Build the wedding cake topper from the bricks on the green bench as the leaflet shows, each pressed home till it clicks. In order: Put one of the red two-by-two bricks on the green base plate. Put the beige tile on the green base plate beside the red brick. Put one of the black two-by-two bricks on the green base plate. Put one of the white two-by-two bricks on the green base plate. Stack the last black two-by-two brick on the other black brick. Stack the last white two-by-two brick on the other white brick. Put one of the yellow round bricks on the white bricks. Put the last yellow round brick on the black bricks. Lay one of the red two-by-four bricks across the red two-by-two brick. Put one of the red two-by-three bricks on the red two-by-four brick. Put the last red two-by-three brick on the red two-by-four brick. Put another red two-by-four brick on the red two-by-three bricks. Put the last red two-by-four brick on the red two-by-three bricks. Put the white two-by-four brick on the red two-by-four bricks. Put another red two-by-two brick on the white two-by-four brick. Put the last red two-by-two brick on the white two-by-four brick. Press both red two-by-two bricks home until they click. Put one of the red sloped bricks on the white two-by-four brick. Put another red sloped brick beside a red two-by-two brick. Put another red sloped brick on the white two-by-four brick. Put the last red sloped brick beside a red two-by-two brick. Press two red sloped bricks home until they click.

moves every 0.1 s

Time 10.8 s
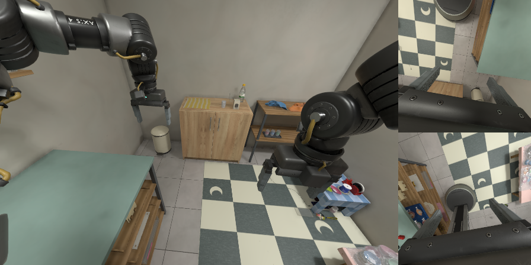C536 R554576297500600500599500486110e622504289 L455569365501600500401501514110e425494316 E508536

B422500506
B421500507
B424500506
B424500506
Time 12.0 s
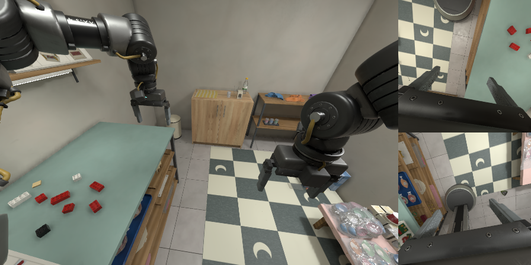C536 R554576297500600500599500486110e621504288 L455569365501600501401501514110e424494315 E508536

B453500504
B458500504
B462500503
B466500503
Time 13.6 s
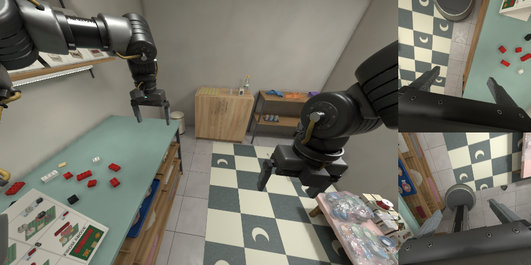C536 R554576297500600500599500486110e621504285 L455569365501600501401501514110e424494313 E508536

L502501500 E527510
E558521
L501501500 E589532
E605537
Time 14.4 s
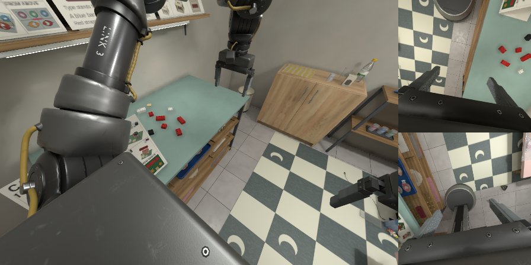C547 R581572261500600500577500437110e632499216 L532565371501600500423500563110e478490342 E539547

hold
hold
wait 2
L500502500500500500460
L492509501500502500460
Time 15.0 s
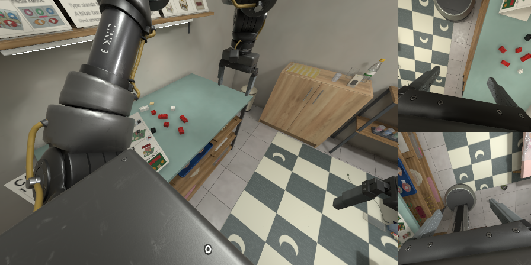C547 R582572260500600500577500436110e632499215 L533566371501600500424501564108e479489342 E540547

L481518504501505500460
R501501500 L467529508501508500460
L457537510501510500466
L452542511501511500500
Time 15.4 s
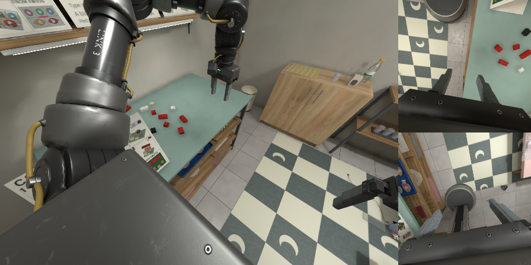C547 R582572260500600500577500436110e632499215 L519577374501600501431500573052e467494348 E540547

L452542511501512500500
L452541512502512500500
L452540513502513500500
L453539516502514500500e444539514
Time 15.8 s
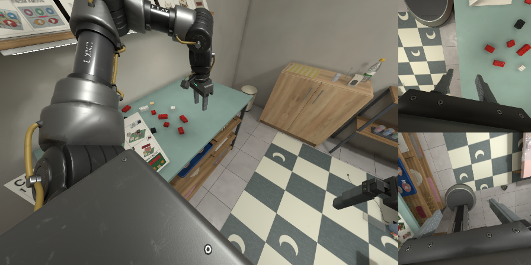C547 R582572260500600500577500436110e632499215 L499593379502600503445498584052e448503355 E540547

L452538519501515501500e446544512
L451537523501516501500
L451535526502518501500e451542503
L451532528502520501500e455538500
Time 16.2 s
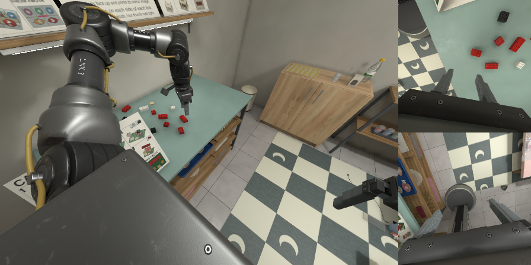C547 R582572260500600500577500436110e632499215 L480608389502600505466497594052e431517358 E540547

L451529529502521502500e462537499
L450526529502523503500e464534496
L448526528503525503500e465535494
L445524526503528503500e465532491
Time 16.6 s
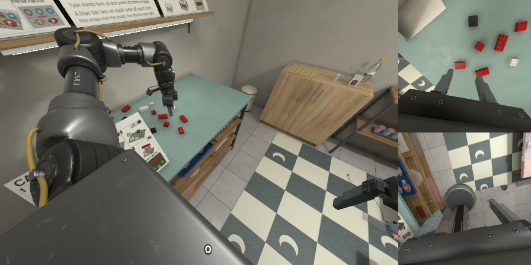C547 R582572260500600500577500436110e632499215 L459618400501600506498494600052e418530357 E540547

L443522523503531503500e468530490
L442519519503534504500e469529488
L441517516504536505500e470526486
L440515514504537506500e471527485
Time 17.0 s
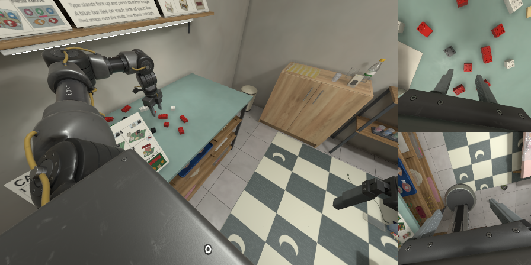C547 R582572260500600500577500436110e632499215 L435626408500599510544491589052e406540352 E540547

L439514512504538506500e475523485
L438515510504538507500e478519485
L439515509504539507500e481516487
L440516505504539507500e484516487
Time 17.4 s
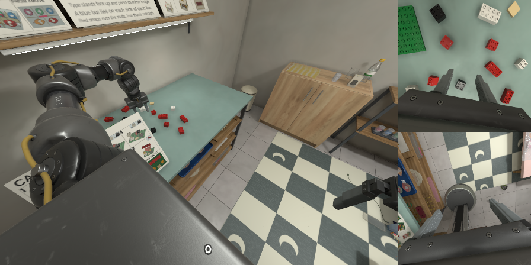C547 R582572260500600500577500436110e632499215 L410632413498599515584494554052e396547345 E540547

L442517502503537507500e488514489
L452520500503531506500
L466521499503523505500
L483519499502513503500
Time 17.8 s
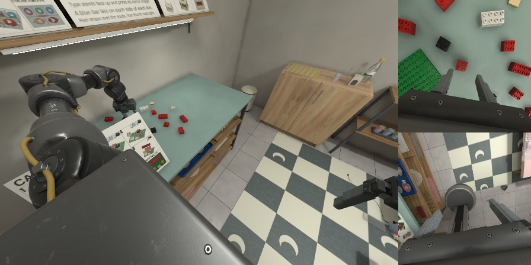C547 R582572260500600500577500436110e632499215 L394639414497598519598499520052e390552340 E540547

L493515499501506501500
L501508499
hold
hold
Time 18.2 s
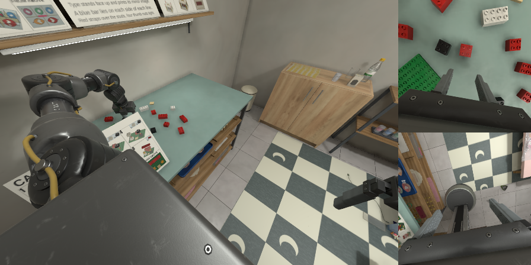C547 R582572260500600500577500436110e632499215 L391644414497598520599500514052e390553340 E540547

hold
hold
L502500496
L501499498
L498493508504498501500
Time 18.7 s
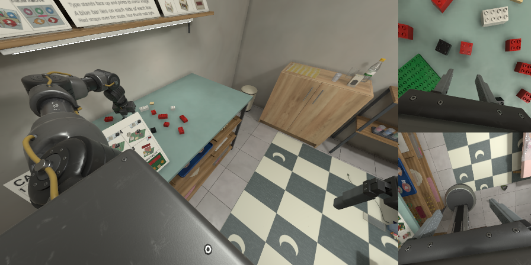C547 R582572260500600500577500436110e632499215 L391644415497598520599500515052e390553340 E540547

L495487520509496502500
L493488528512495502500
L493495527512496502500
L496504519508497502500
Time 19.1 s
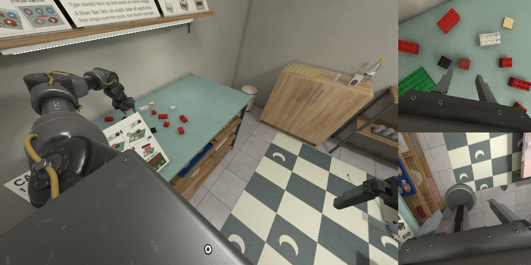C547 R582572260500600500577500436110e632499215 L388640425494594533598500520052e391552341 E540547

Re488493519 L499510508504499501500e515506514
L501508500
L501505495
hold
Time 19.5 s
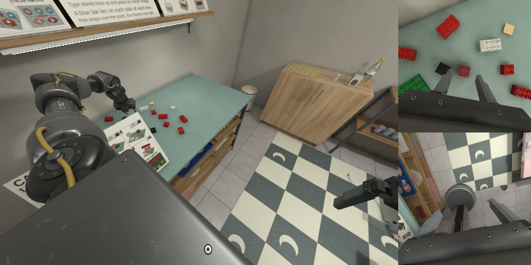C547 R582572260500600500577500436110e632499215 L387643428493593536598500520052e392553342 E540547

hold
hold
hold
hold
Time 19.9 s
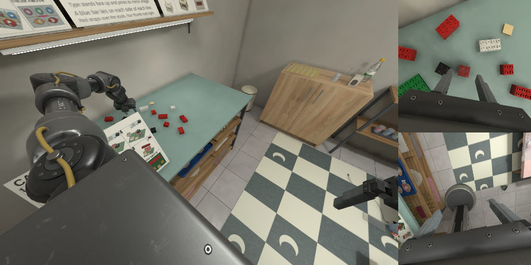C547 R582572260500600500577500436110e632499215 L387643428493593537598500520052e392553342 E540547

hold
L502500496500499500500
hold
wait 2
L502507498
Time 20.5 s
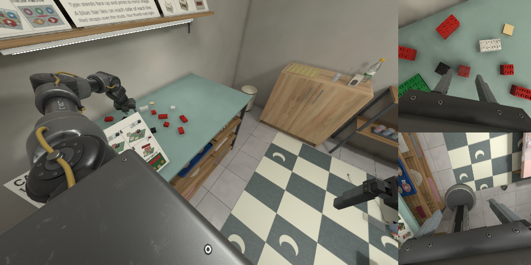C547 R582572260500600500577500436110e632499215 L387643428492593537598500520052e392553342 E540547

L501514500
L501520501
L501521501
L501518500
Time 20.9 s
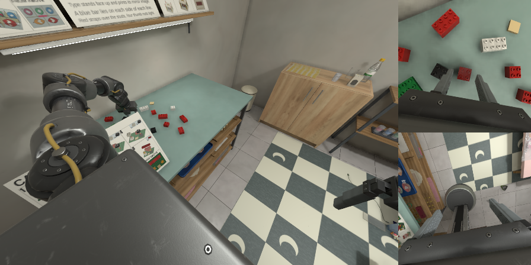C547 R582572260500600500577500436110e632499215 L386651429492593536598500521052e396555346 E540547

L502512499
L502508498
L501507497
L501506497
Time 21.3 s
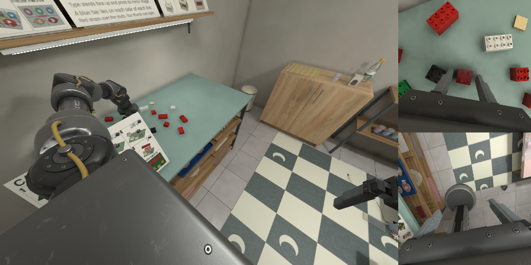C547 R582572260500600500577500436110e632499215 L386655430492593536598500520052e399557348 E540547

L502504497
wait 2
L502500496
hold
L501501496
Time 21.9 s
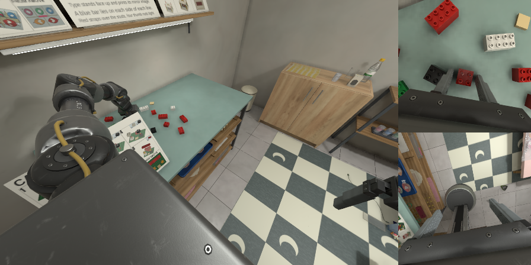C547 R582572260500600500577500436110e632499215 L386657430492593537598500520052e399558348 E540547

hold
hold
hold
L502497496
R501501500 L502493496
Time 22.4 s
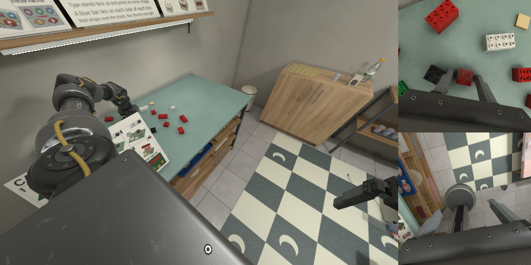C547 R582572260500600500577500436110e632499215 L386656430492593536598500520052e399557348 E540547

L502493497500500500460
L501495496500499500460
L501497496500499500460
L502498497500499500462
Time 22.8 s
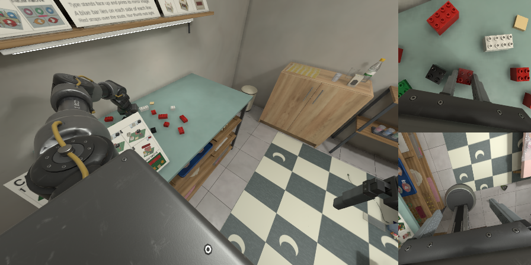C547 R582572260500600500577500436110e632499215 L386655430492593536598500521031e398557348 E540547

hold
hold
L501499496
hold
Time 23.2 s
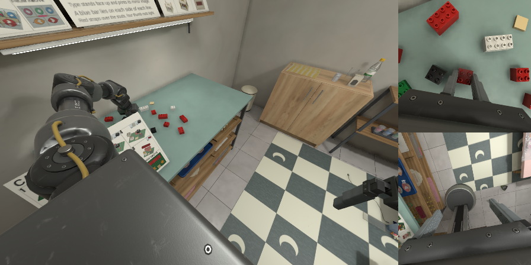C547 R582572260500600500577500436110e632499215 L386655430492593536598500521030e399557348 E540547

hold
hold
L502491495
L501481492500499500500
L496468484500495499500
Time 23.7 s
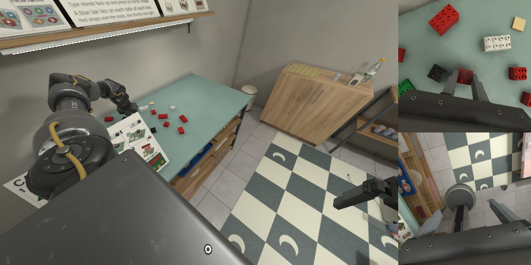C547 R582572260500600500577500436110e632499214 L386652429492593536598500521030e396555346 E540547

L489462475499489499500
L475472463498480499500
L465489454497473499500
L458501450497468499500
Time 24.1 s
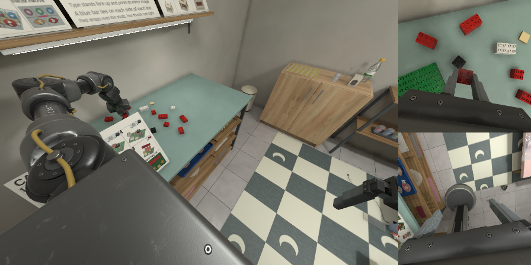C547 R582572260500600500577500436110e632499215 L377641418485593533590500543030e385554335 E540547

L458503450498468500500
L458502450499468501500
L460503451500469501500
L469509460501475501500
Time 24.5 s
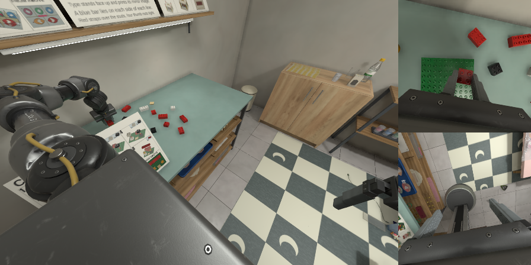C547 R582572260500600500577500436110e632499215 L360642399472593523564500577030e377554323 E540547

L479517472501484501500
L490520486500492501500e508506512
L496518494
hold
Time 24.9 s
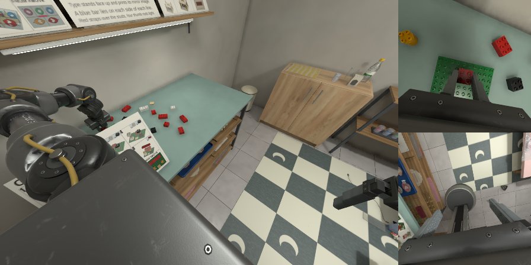C547 R582572260500600500577500436110e632499215 L353649393468593519552500585030e376555322 E540547

L503503497
L504500496
L504500496500499499500
hold
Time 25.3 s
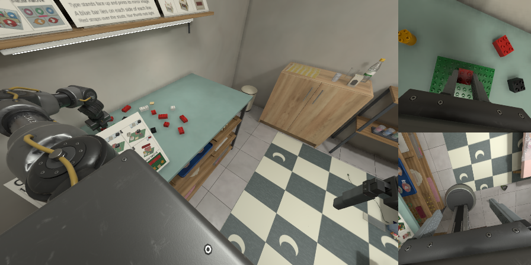C547 R582572260500600500577500436110e632499215 L353649393468593519552500585030e376555322 E540547

hold
L503501497
hold
hold
hold
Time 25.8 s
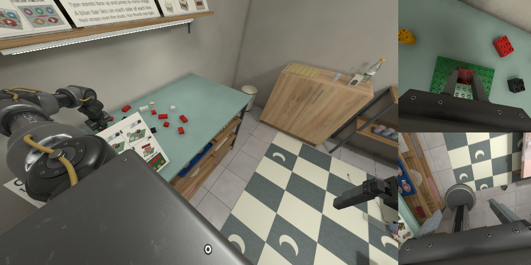C547 R582572260500600500577500436110e632499215 L353649393468593519552500586030e376555322 E540547

hold
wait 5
L503503498500500500500
L503506500500501500500
L503507499
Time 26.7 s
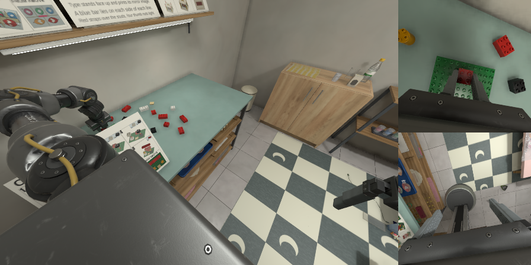C547 R582572260500600500577500436110e632499215 L353650393468593520552500585030e376555323 E540547

L504505498
L504504496
L504504496
L502506496
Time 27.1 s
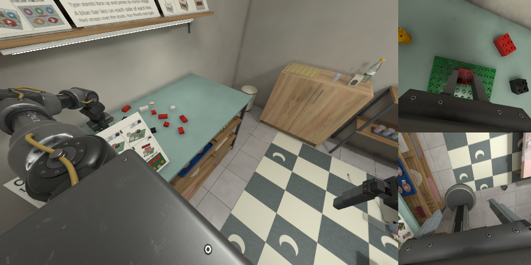C547 R582572260500600500577500436110e632499215 L353652394468593520553500585030e377556323 E540547

L502507497499500499500
L501508497
L501510497
hold
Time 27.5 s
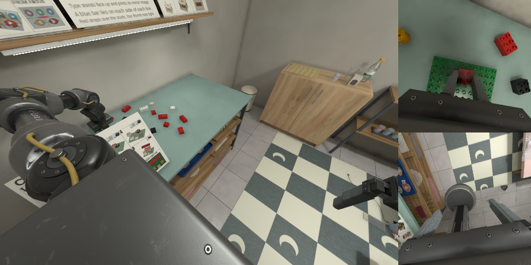C547 R581572260500600500577500436110e631499216 L352653394469593520553500585030e377556325 E540547

hold
L503495497
L506482498500500500500
L517466503
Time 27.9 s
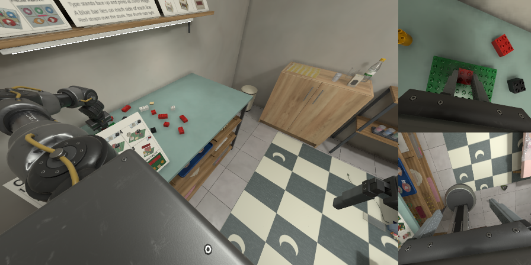C547 R582572260500600500577500436110e633499214 L354649394468593520553500585030e377555322 E540547

L531458507
L548468513
L559487518
L565501522
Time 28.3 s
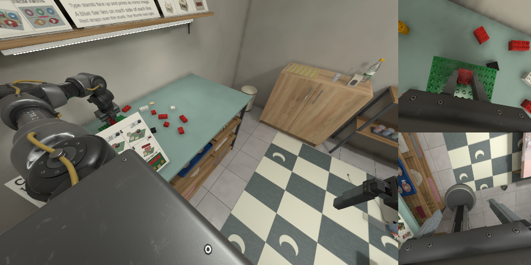C547 R582572260500600500577500436110e632499215 L371639401468593521553499585030e378554327 E540547

L564504523
L563503521
L565501518
L567500515
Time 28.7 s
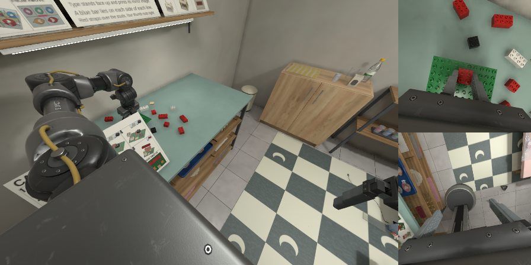C547 R582572260500600500577500436110e632499215 L396640409468593520553500585030e392553342 E540547

L566500513
L566501512
L565502509e546501531
L566501507
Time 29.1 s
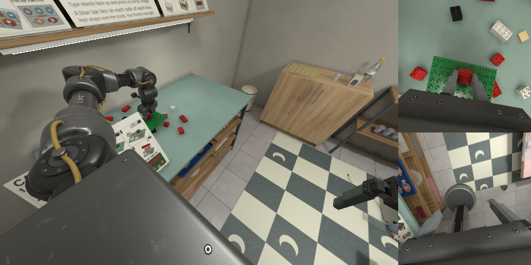C547 R582572260500600500577500436110e632499215 L418640414469593520553500585030e408552354 E540547

L567499506e550499526
L568499504e553497524
Re488493519 L568499503e556494520
L567499502e555498516
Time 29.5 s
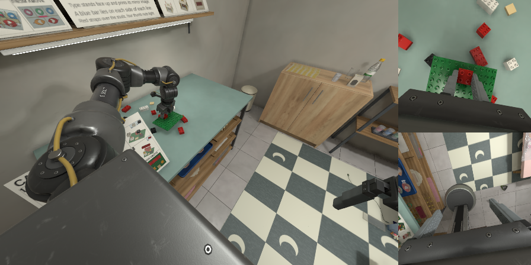C547 R582572260500600500577500436110e632499215 L447640417468593520553500585030e429550364 E540547

L567500501e556502512
Re489493518 L566499500e557501509
L566499499e559502505
L566499498
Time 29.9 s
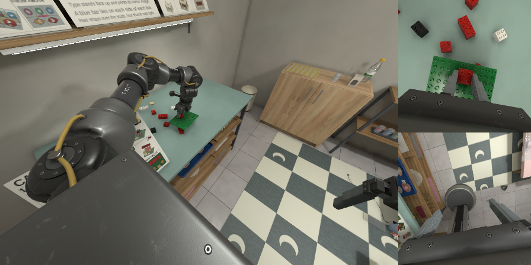C547 R582572260500600500577500436110e632499215 L473640418468593520553500585030e453548368 E540547

L567500496
L565504496
L562510496e562517490
L551518496e555520487
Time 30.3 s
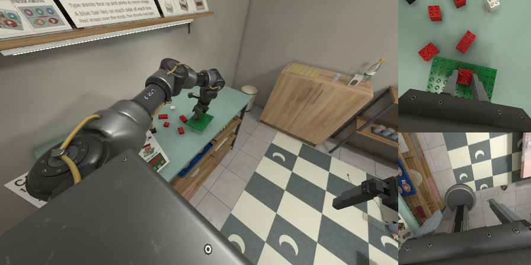C547 R582573260500600500577500436110e632500215 L498643417468593519553500585030e479553365 E540547

Re487493517 L537522497501500500500e542523487
L520522498
L509518499
L501509499
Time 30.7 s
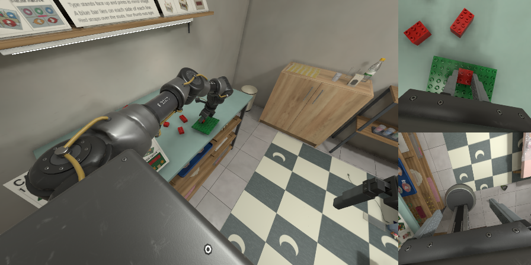C547 R581572260500600500577500436110e632499215 L505650417468593520553500585030e492558361 E540547

hold
hold
hold
hold
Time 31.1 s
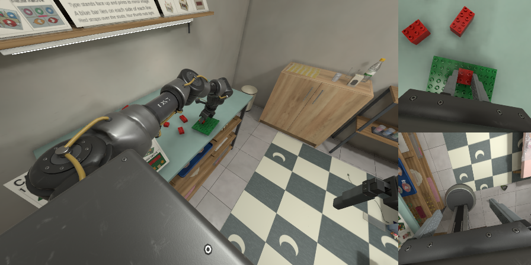C547 R581572260500600500577500436110e632499215 L505650417469593520553499585030e492559361 E540547

hold
hold
L500501497
hold
hold
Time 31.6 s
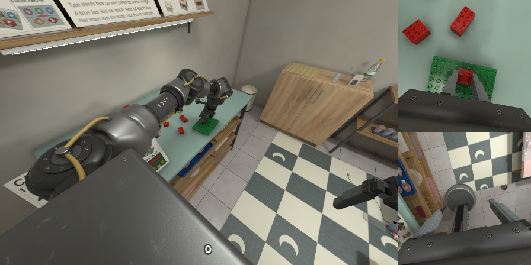C547 R582572260500600500577500436110e632499215 L505650416469593520553500585030e492559361 E540547

hold
L500503499
L500506499499499500500
L500508499
